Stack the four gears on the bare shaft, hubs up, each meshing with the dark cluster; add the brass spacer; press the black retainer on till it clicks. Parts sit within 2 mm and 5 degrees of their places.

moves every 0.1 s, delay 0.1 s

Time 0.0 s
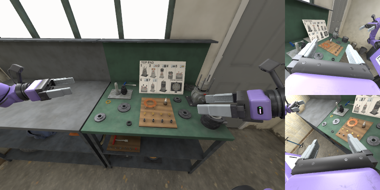C537 R548554311431550552568521570094e627594252 L418556343590507543544496410094e371550235 E487538

hold
R500497500 L500497500
R500490500e500491500 L500490500e500491500
R500481500e500481500 L500481500e500481500
R500472500e500472501 L500472500e500473500
R500467499e500468502 L500467499e501469500
R500466499e501467503 L500466499e501469500
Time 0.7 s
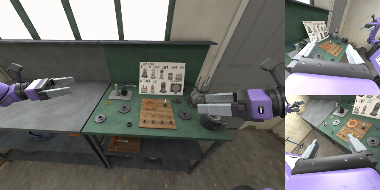C537 R548554311431550552568521570094e627593252 L418555343590507543544496410094e371549235 E487538

R500470500e500471501 L500470500e500471500
R500479500e499478496 L500478500e499475500
hold
L500496500
hold
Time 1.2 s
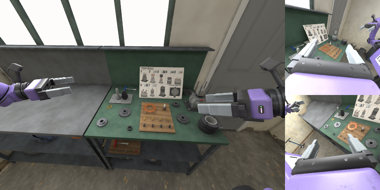C537 R548554311431550552568521570094e627594252 L418555343590507543544496410094e371550235 E487537

hold
hold
hold
hold
B500500495
B500500485
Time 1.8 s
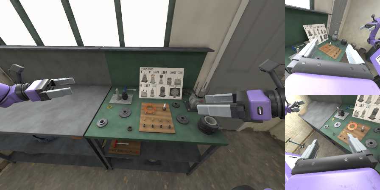C537 R548555311431550552568521570094e627594252 L418556343590507543544496410094e371550236 E487538

B500500472
L502499501 B500500460
R502500500 B500500450
B500500440
B500500432
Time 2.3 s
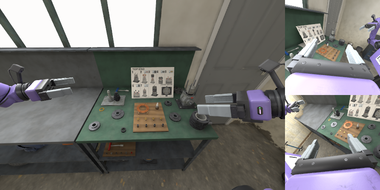C537 R548555311431550552568521570094e627594252 L418556343590507543544496410094e371550236 E487538

L501500500 B500500425
R501500499 L502500500 B500500420
B500500417
B500500416
B500500417
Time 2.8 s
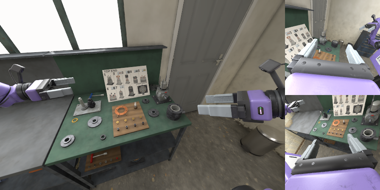C537 R548555311431550552568521570094e627594252 L419556344590507543544496410094e371550236 E487538

B500500419
B500500423
B500500429
B500500437
B500500447
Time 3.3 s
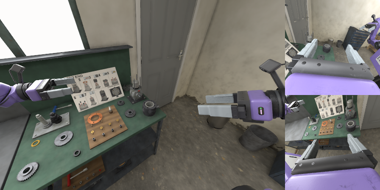C537 R548555311431550552568521570094e627594252 L419556344590507543544496410094e371550236 E487538

B500500457
R499499500 L498500499 B500500468
B500500480
L498500499
R498500501 L498500499
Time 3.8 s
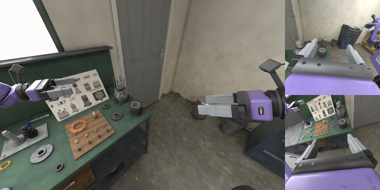C537 R548555311431550552568521570094e627594252 L419556343590507543544496410094e371550236 E487538

hold
hold
R500500500
hold
hold
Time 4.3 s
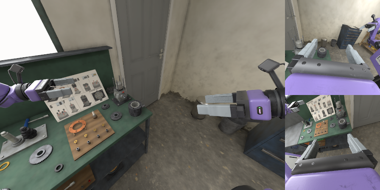C537 R548555311431550552568521570094e627594252 L418556343590507543544496410094e371550235 E487538

E503500
E519500
E548500
E583500
E615500
E636500
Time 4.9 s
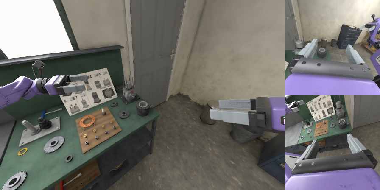C537 R560555303439550562578521560094e629594233 L436556354595507530530496405094e373550254 E496538

E643500
E634500
E611500
E575500
hold
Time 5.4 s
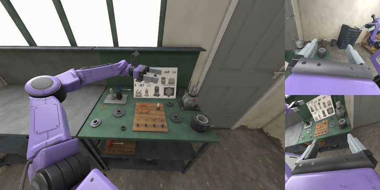C537 R592554247492550586598521497094e602594149 L528556365593507463463496407094e416550327 E535538

hold
hold
hold
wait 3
L501500501
L505500503500498500500
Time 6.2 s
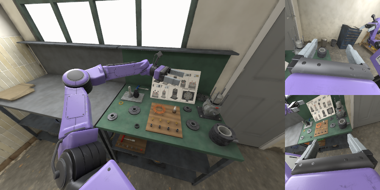C537 R593554234504550587596521484094e589594135 L547556359586507450450496413094e431550337 E543538

L511501509499495500500
L520503516498491501500
L530505524497486502500
L539508532497482502500e523497506
L546512538497478503500e527499507
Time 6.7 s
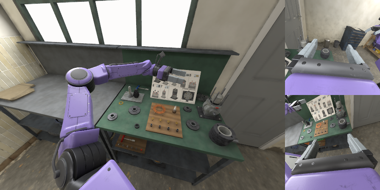C537 R593554234504550587596521483094e589594135 L553557364591507459459494409094e434549338 E543538

L551518545497474503500e531501508
L555524549497470504500e536502508
L557532553497467506500e541504508
L556540554497466507500
L553548552498465509500
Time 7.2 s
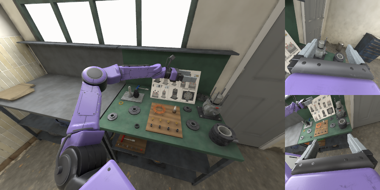C537 R593554234504550587596521483094e589594135 L574565382599511493494489401094e447549341 E543538

L547556549497464510500
L541563543497463512500
L533569535496464514500
R500500500 L525574526496465515500
L517576517495467516500e547529497
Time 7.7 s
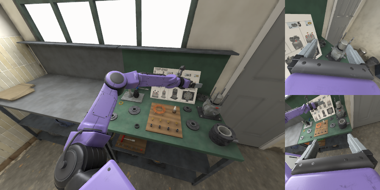C537 R593555234504550587596521483094e589594135 L591588400589526537541487410094e467554343 E543538

L510576508494470517500e543531495
L504573500493472517500e540531493
L499569493493475516500e537527491
L495563488493478515500e531526491
L493554485494482513500e527521491
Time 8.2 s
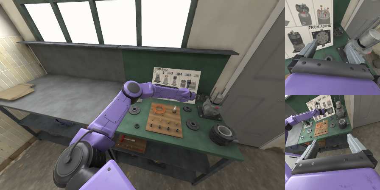C537 R593554234504550587596521483094e589594135 L595616402562547563574493433094e483565341 E543538

L493544486494486511500e520519492
L494532488496490508500e515514494
L495521492497494506500
hold
L498505498
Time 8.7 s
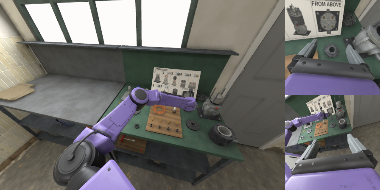C537 R593555234504550587596521484094e589594135 L592631397544558568584500446094e491573338 E543538

hold
hold
L501501500500500500489
L503507501
L506515503500499500473
L510525506
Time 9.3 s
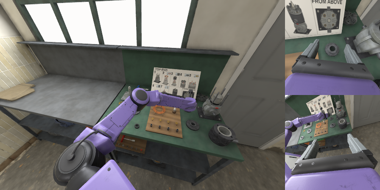C537 R593555234504550587596521484094e589594135 L592633397543559568584500446083e492573338 E543538

L513533508500499500497
L512533507500500499500
L508530504
L504524502
L501519501
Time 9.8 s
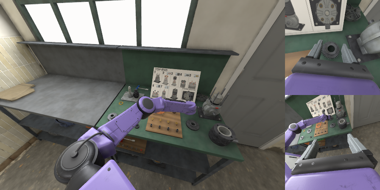C537 R593555234504550587596521483094e589594135 L596644399543559568585500447062e499583333 E543538

L500513501
hold
hold
L500506500499500500465
hold
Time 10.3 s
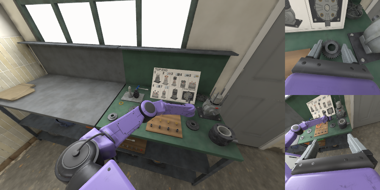C537 R593555234504549587596521484094e589594136 L597648400543558569585500447062e501587332 E543538

hold
hold
hold
hold
L500507500499500501523
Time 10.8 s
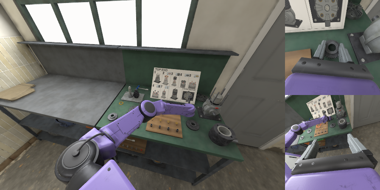C537 R593555234504550587596521484094e589594136 L597648400544558569585500447043e501587332 E543538

hold
hold
L500505500
L500501500
L500493500
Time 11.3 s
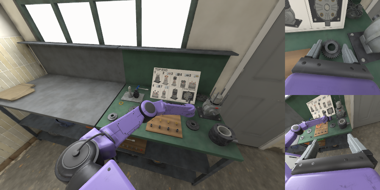C537 R593555234504550587596521484094e589594136 L597648400543558569585501447066e501587332 E543538

L500483500
L500472500
L500469500
L499473500
L500482500
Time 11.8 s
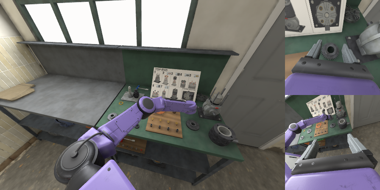C537 R593555234504550587596521484094e589594135 L597640400543559569585500447066e499582334 E543538

L500490500
hold
L500497500
hold
hold
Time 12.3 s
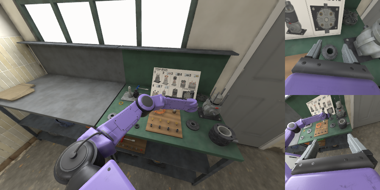C537 R593555234504550587596521484094e589594135 L597637400543559569585500447066e498579334 E543538

hold
L500509501500500500497
L501517501499500500496
L501526501
L501527502
L501525501
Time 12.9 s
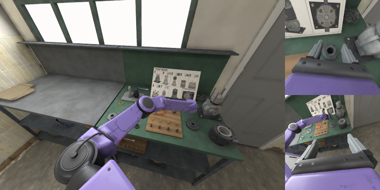C537 R593555234504550587596521484094e589594135 L597640400543559568585500447062e499582333 E543538

L500520501
L500513500
L500508499
hold
hold
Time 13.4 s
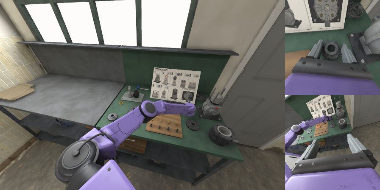C537 R593555234504550587596521484094e589594135 L597648401543559568585500447062e501587331 E543538

hold
L500503501500500500465
hold
hold
hold
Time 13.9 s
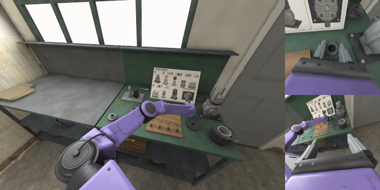C537 R593555234504550587596521484094e589594135 L597648401543558569585500447043e502587331 E543538

hold
hold
L500503500499500500523
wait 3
L500499500
L500491500
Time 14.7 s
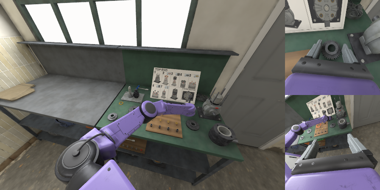C537 R593555234504550587596521484094e589594135 L597648401543559569585500447066e501587331 E543538

L500482500
L499471501
L499470500
L499473500
L500482500
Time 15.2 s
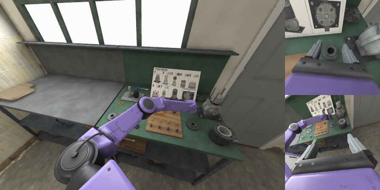C537 R593555234504550587596521484094e589594135 L597640400543559568585500447066e499582333 E543538

L501489500
hold
hold
hold
hold
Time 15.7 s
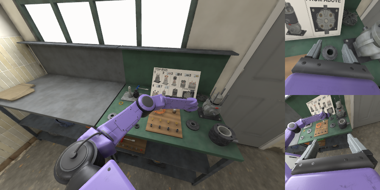C537 R593555234504550587596521484094e589594135 L597636400543559568585500447066e499579334 E543538

hold
L500509500500500500497
L500518499
L500526499
L501529499501500500500
L501527499
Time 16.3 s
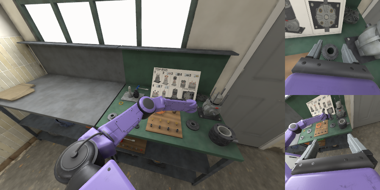C537 R593555234504550587596521484094e589594135 L597641400543559568585500447063e499582333 E543538

L500521500
L500514500
hold
hold
hold
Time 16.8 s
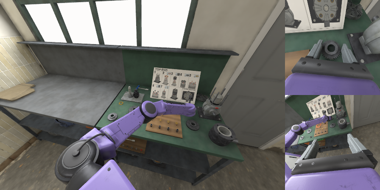C537 R593555234504550587596521484094e589594135 L598648400543558569585500447063e502587331 E543538

hold
L500503501499500500464
hold
L499503501
hold
hold
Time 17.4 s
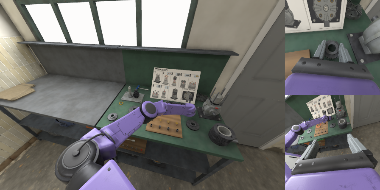C537 R593555234504550587596521484094e589594135 L598648400543558569585500447043e502587331 E543538

hold
L499493500
L496483501
L485469504500501500500
L471457507
L456453510501502500500
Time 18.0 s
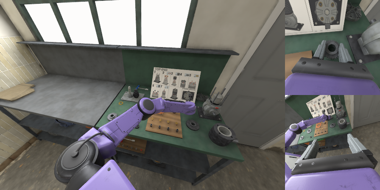C537 R593555234504550587596521484094e588594135 L595643400543559568584500446043e499584333 E543538

L447454511500503500500
L442456513500503500500
L441458513499503500500
L440458513500503500500
L439459513500503500500
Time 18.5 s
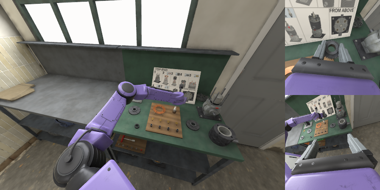C537 R593555234504550587596521484094e589594135 L575626405546559567582500443043e476568344 E543538

L437464514500504500500
L435469515
L433475516500504500500
L431481516500504500500
L429487516500504500500
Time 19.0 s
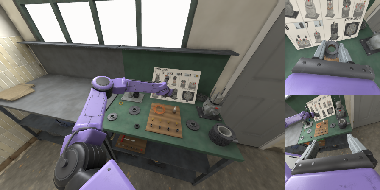C537 R593555234504550587596521484094e589594135 L550613411549559565580500440043e450562346 E543538

L429492515500504500500
L429496516500504499500
L429497516500504499500
L428498516500504499500
L428498516500504500500
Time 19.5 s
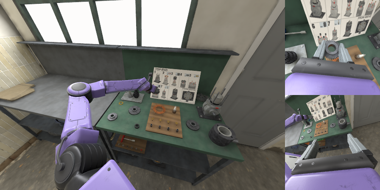C537 R593555234504550587596521484094e589594135 L522611417552559562576500435043e425566340 E543538

L428499516501504500500
L429499516501504500500
L429499516
L428499516500504500500
L428499516500504500500
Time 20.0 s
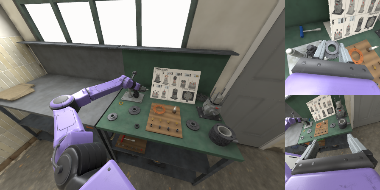C537 R593555234504550587596521484094e589594135 L494611423555559559573500432043e408577330 E543538

L428499516500504500500
L429499516501504499500
L431500516
L437500514501503499500
L447501512500503500500
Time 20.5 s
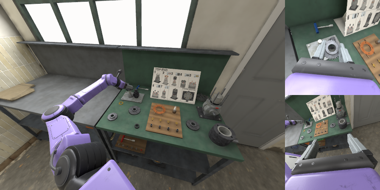C537 R593555234504550587596521484094e589594135 L467612429558559556569500428043e401586322 E543538

L462504508
L475507505
L488506503
L495504501
hold
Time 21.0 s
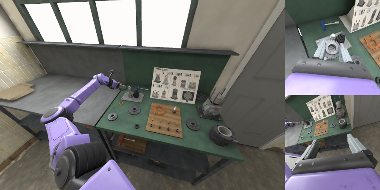C537 R593555234504550587596521484094e589594135 L454614432560559554568500426043e400588321 E543538

L500500499501500500500
L500499499
hold
hold
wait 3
L500498499
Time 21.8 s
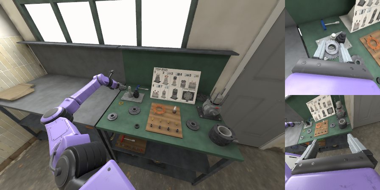C537 R593555234504550587596521484094e589594135 L454614432560559555568500426043e400588321 E543538

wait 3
L506498504
L513496510
L523494518500499500500
L530494523
L532494525500498500500
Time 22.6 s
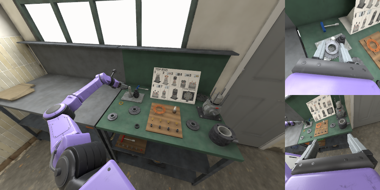C537 R593555234504550587596521483094e589594135 L458613436560559555568500426043e402585324 E543538

L529496523
L521500517
L513503510
L506505505
hold
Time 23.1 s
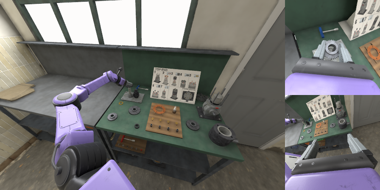C537 R593555234504550587596521483094e589594135 L468613443559559555569500427043e411575332 E543538

hold
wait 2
L499504499500501500500
L497510499500502499500
L497516500
L498521500
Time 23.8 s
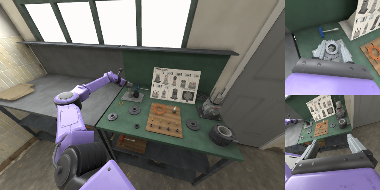C537 R593555234504550587596521484094e589594135 L468615444559559555568500427043e412575333 E543538

L499525500
L499530499
L500535499
L500538500
L500535500
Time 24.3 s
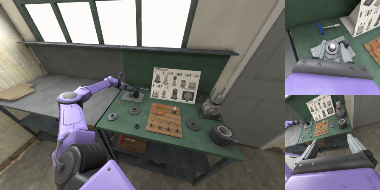C537 R593555234504550587596521484094e589594135 L467626444560558554567499426043e413575334 E543538

L500529500
L500522500
L500517499
L500512500
L500507500
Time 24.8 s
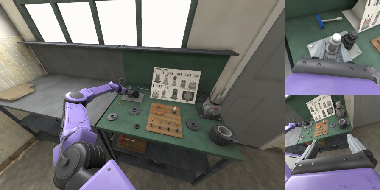C537 R593555234504550587596521484094e589594135 L467637444560559554567499426043e417577336 E543538

hold
hold
L500501499500500501500
hold
hold
